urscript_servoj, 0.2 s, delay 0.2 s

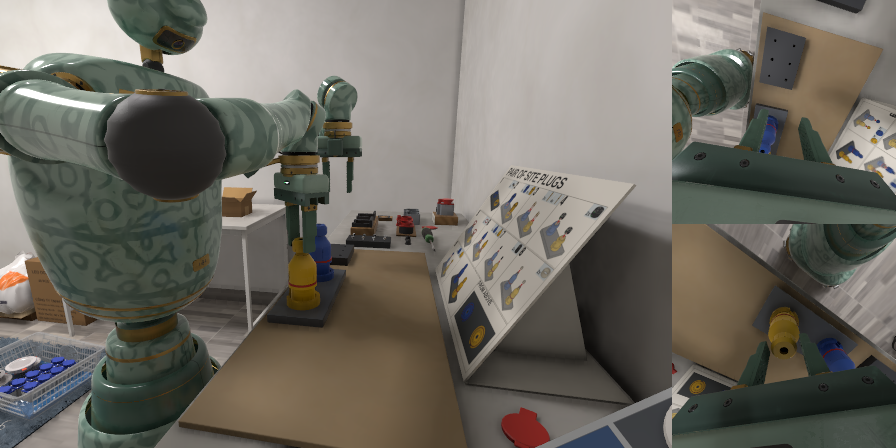R joints 91 26 -80 117 128 -124 -93, 402 -67 142, 0 0 -100, -73 69 0, 43. L joints 92 44 -67 121 146 -139 -141, 423 183 211, 1 0 -100, 100 1 1, 43. Torso joints 272. Camera 572 -614 303, -19 96 -22, 98 19 -1
servoj([1.5800, 0.4499, -1.3907, 2.0451, 2.2325, -2.1565, -1.6314]) # right
rq_move(156) # right
servoj([1.6108, 0.7701, -1.1660, 2.1032, 2.5561, -2.4175, -2.4605]) # left
rq_move(155) # left
set_torso([0.272])

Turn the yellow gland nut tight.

servoj([1.5333, 0.4450, -1.3428, 2.0510, 2.2388, -2.2173, -1.9029]) # right
rq_move(205) # right
servoj([1.6101, 0.7698, -1.1660, 2.1023, 2.5561, -2.4176, -2.4611]) # left
